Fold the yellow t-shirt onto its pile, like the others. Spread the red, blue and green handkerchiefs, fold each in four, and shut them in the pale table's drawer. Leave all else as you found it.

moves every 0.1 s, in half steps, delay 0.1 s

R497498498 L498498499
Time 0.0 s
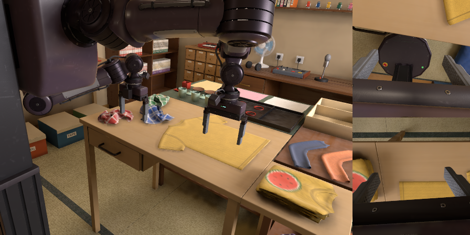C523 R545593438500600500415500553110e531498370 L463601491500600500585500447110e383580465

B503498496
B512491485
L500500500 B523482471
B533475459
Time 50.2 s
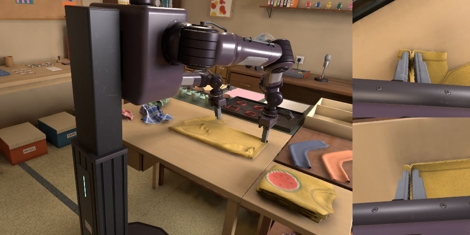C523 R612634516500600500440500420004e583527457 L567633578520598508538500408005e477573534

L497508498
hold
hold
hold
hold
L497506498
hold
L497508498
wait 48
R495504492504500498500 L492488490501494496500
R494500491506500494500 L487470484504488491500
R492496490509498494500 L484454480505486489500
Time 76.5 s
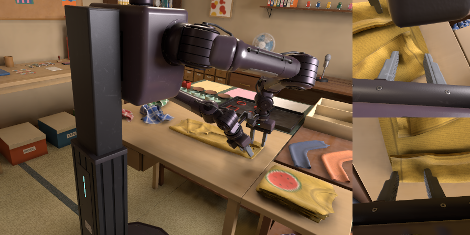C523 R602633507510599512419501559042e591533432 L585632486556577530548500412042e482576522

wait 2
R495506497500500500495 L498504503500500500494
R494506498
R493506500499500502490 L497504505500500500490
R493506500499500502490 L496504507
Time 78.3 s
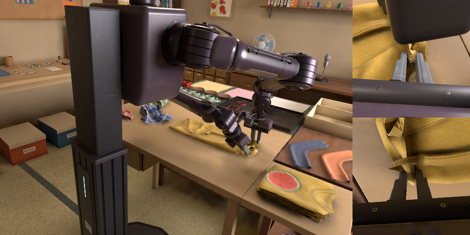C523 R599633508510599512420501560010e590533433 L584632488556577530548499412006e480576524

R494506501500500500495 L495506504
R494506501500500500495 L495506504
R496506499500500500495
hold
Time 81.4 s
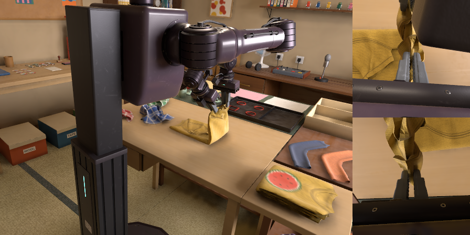C523 R563599534514598512420504559008e581511461 L547598514552575540572486432005e450577547

R460504524499500497500 L460504524498494499500e459490516
R463508524 L461508523497492498500
R463510524 L463510524497492498500
R464512522 L466512523498492499500
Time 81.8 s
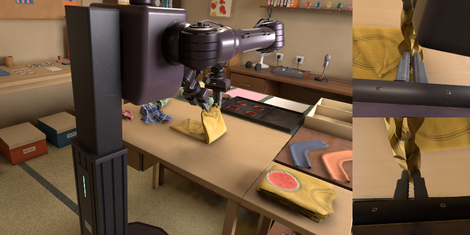C523 R554600540515598512420505559008e575513469 L539599520551576541575484436005e441574551

R465516520501500498500 L464518522498492499500
R467518521 L465520520497492498500
R465522520 L468522520497492498500
R466524519501500498500e468508531 L469524518497492498500
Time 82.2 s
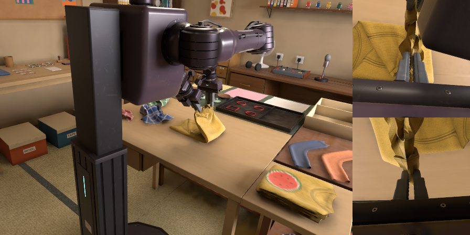C523 R547605545516598512420506559008e569516475 L532604525550576542579481441005e433570555

R471526519e469512530 L469528518498492499500
R472526518501500498500e470518528 L470530516498494499500
R473530516 L473530516497494498500
R474532514 L474534514497492498500
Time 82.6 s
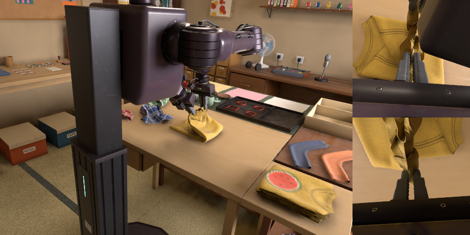C523 R540612550517598512420507560008e563519481 L525610529548576543581479446005e427563560

R477534514501500498500 L475536512498492499500
R478536512499500497500e470534516 L478536512498494499500
R479536510e471534515 L479538510497494498500
R482538510e472526513 L480540509497492498500
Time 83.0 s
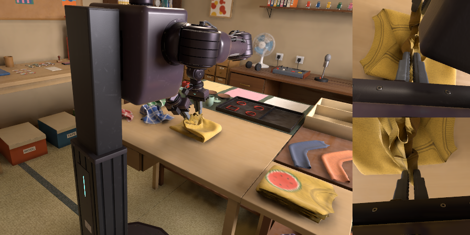C523 R535620553518598511420508560008e556526485 L520619533547576544584477451005e428556565

R485534509501498498500 L481536507497492498500
R491520503 L489522502
hold
hold
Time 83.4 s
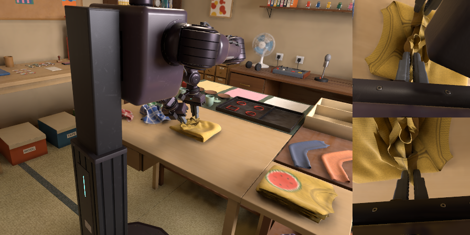C523 R533625554519598512420508559008e553529486 L518624535547576545585475454005e429553567

hold
R499498497
hold
L499498494
R501498496
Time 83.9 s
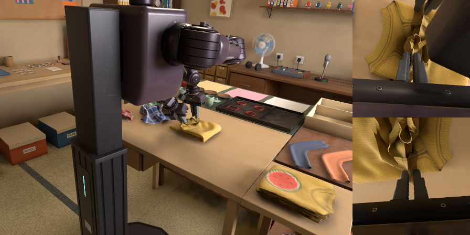C523 R533625554519598512420508559008e553529486 L518624534546576545585475454005e429553567

hold
hold
hold
R499500497500502500518 L499500497500500500521
hold
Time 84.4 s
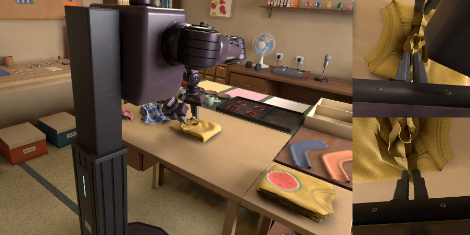C523 R533625554519598512420508559008e553529486 L518624534546576545585475454005e429554567

R501498496500500500500 L498500496
hold
hold
hold
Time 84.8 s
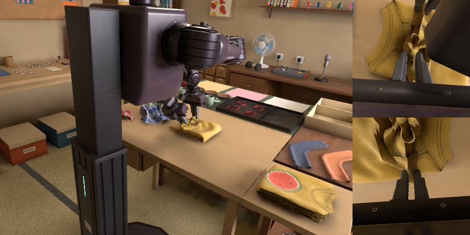C523 R533625554518598512420508559022e553529486 L518624534546577545585475454026e429554567

hold
hold
R499498497500500500509 L501498496502500501509
R501496498502500504500 L502496494506502506500
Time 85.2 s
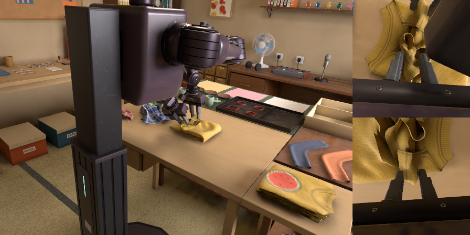C523 R533625554519598511420508559035e553529486 L518624534546576545585476454026e430554566

R502494497506500506510 L503494492508504513519
R503492495507500507500 L505494489509506515500
R503492495506500509510 L505494489512506515528
R505492496506500509500 L504492491512506515500
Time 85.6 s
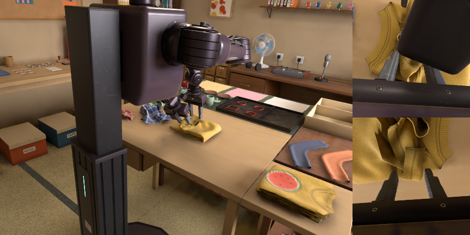C523 R534624554513598516420501559055e558529483 L519623533540578549585488449055e430561563

R504492498507500507510 L507490490510506514510
R502492497506500506500 L505492489512506515500
R501492496506500509500 L507492490512506515500
R503502495506502509500 L504502491510506514500
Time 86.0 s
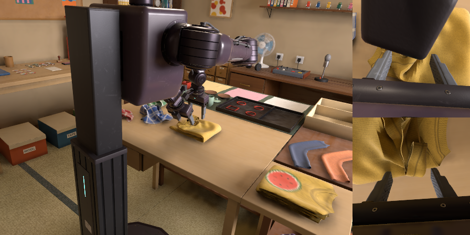C523 R535622554507598520420494559065e564528479 L521621531533578553583502445065e434566559

R504516493505502508500 L501514491508506513500
R502522494505500508500 L501518491508506510500
R501522496506498506500 L499518490508506510500
R494512501505500503500 L492512497
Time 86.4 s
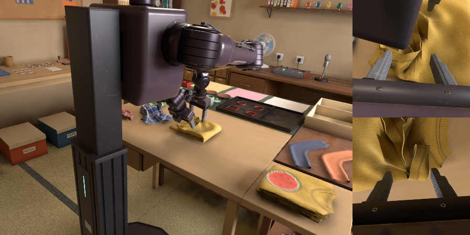C523 R535627553502597524420487559065e567532476 L521625529529577557580513442065e438568557

R488504507502500501495 L483504504501502503497
R483500508 L477500509
R480498509500500500493 L479500510
R483498508 L482500510500500500496
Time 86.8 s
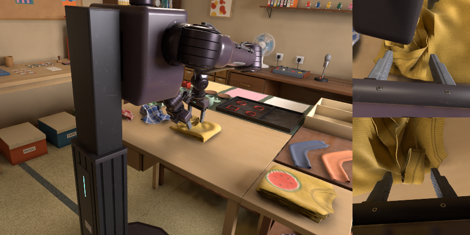C523 R532627555502597524421486559058e565533478 L517625531529577557579514441062e435566559

R486498507500500500496e485494512 L480500509500500500492
R485498509 L481500507
R485498509500500500496 L480500509500498500496
R481500507 L480500509
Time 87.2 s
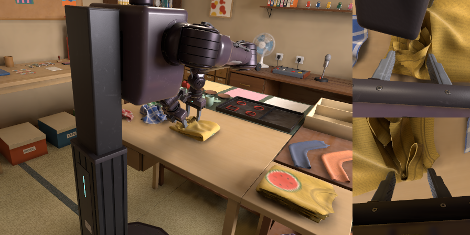C523 R529627558502597524420487559050e561532481 L513626534529577557580514441050e432563561

R483500508502500501496e486514507 L480500509502500501497
R483500508 L482502510
R486502507500500500496 L482504510500500500496
R485500509 L482502510
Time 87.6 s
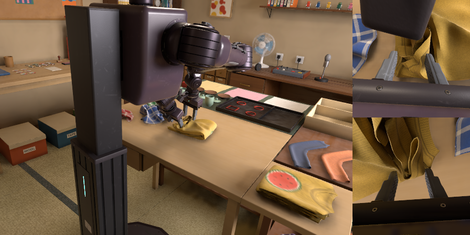C523 R525628560501597524421486559042e558534482 L509626536528577557580514441043e429559563

R483500508500500500495e480516509 L480502509500500500496
R485500509e482518505 L480502509
R483502508500500500497e482512505 L482504510500500500496
R483500508e482510505 L482504510
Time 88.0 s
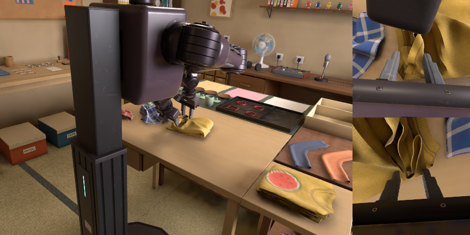C523 R521628562501597524421486559034e554537484 L504627539529577557580514441035e426555565

R486500507e482514505 L481502507
R492490502499500497500e484510506 L490490501499500497500
R503480495497500493507 L498480492497500493507
R507474493495500492500 L502476487495500492500
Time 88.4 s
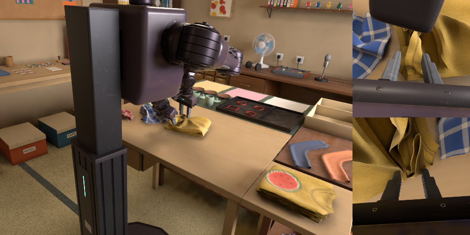C523 R520626564503597523420489559034e551538485 L502625540531577556580511441035e425551567

R508476491495500492513 L504478486494500494513
R510484488496500495500 L510486485494500494500
R518492483496500495520 L515494481496500495506
R523496479496500495500 L519496479499500494500
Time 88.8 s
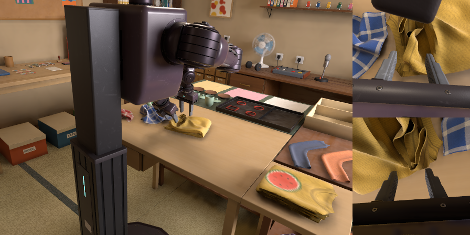C523 R522623561508598520420495559054e552536485 L504622537534578553580505440053e424551567

R523498479496500495506 L520498477498500496507
R522498481496500495500 L521498478496500495500
R519496481496500495500 L517498478496500495500
R511496486 L510496485498500496500
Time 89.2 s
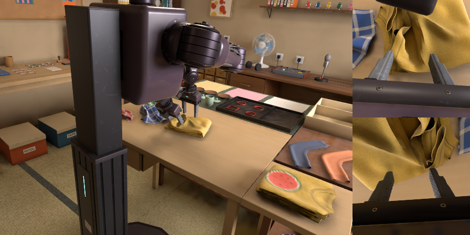C523 R527623558512598517420499560060e554535484 L509622533537578551580501440060e428554566

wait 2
L499500497
hold
R502498497
R506498494500502500500 L502500497 B500500502
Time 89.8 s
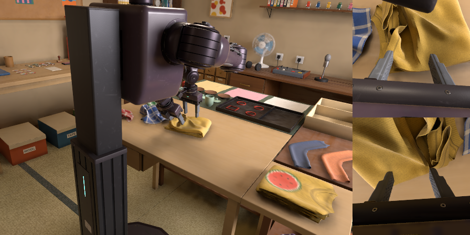C523 R528623557512598516420500560060e555535484 L509622532537578550580500441060e428554566

R510498492 L506500494500502500500 B500500505
R512498489501504498500 L510500492500504500500 B500500509
R516498487501506498500 L514498490500506500500 B500500512
R521500485500506500500 L518498488502506501500 B500500514
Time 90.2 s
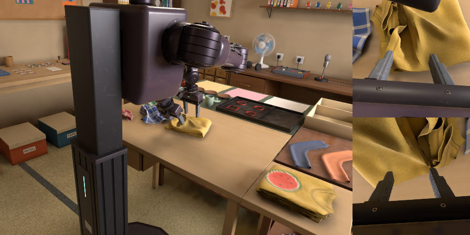C523 R528623557513598516420500560060e556536485 L509622532537578550580500440060e426555564

R525500483500506500500 L519500486502506501500 B500500517
R528498480500508500500 L521500485501508498500 B500500519
R531498477500508500500 L523498484501508498500 B500500520
R533498479500508500500 L525498483500508500500 B500500521
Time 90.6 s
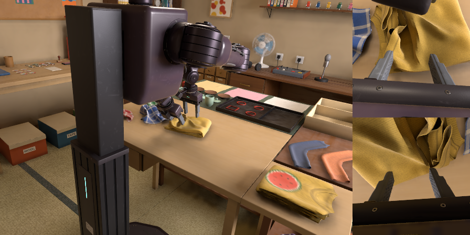C523 R528623557513598516420500560060e559536487 L510622532538577551580500440060e423557562

R534498477500510500500 L524500482500510500500 B500500522
R532498476500510500500 L524500482500510500500 B500500522
R531500477500508500500 L524498485500508500500 B500500521
R530498479500508500500e524494485 L523500484500508500500 B500500520
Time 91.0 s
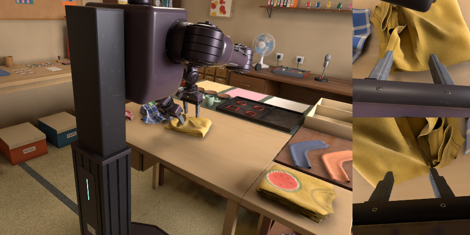C523 R528623557513598516420500560060e562537489 L510622532537578551580500440060e418561557

R529498481500508500500 L523498484500508500500 B500500519
R526498481500506500500 L520498487500506500500 B500500517
R523500484500506500500 L517500489500506500500 B500500515
R518500488 L514500490501506498500 B500500512
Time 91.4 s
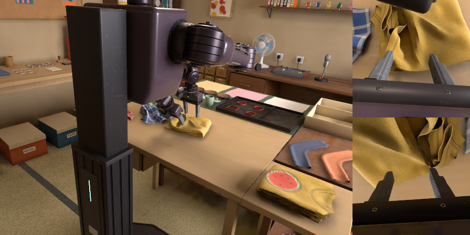C523 R528623557513598516420500560060e565536491 L510622532537578551580500440060e415564553

R514498490500504500500 L510500492 B500500509
R508498491 L506498494500502500500 B500500506
L502500494
hold
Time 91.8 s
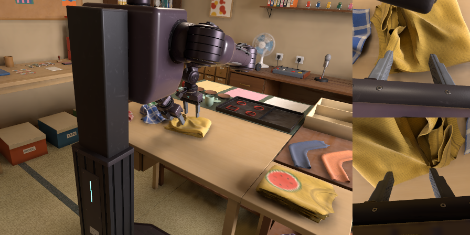C523 R528623557513598516420500560060e566536492 L509622532537578550580500440060e414564552

R501498498 L501498498
hold
hold
hold
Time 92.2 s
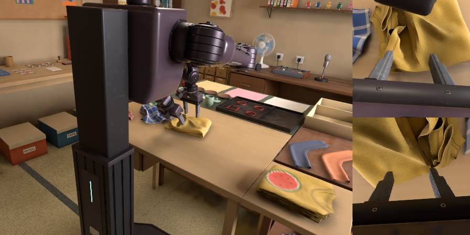C523 R528623557513598516420500560060e566536492 L510622532537578550580500440060e414564552

R497498498500496500460 L496500499500496500500
R491496499500490500460 L494500501500490500500
R487496498499486502460 L493502503500488500500
R486496500499486502500 L491502503500486500500
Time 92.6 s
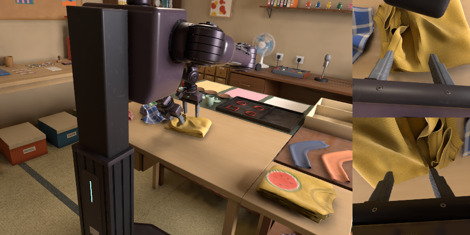C523 R527622557511598517416500555060e566536492 L509622533535578552584500445060e415565551

R484496502499484502500 L490502505500484500500
R486496500499484502461 L491504503500484500500
R486496500499484502500 L491504503500484500500
R486496500497484501500 L491502503502484501500
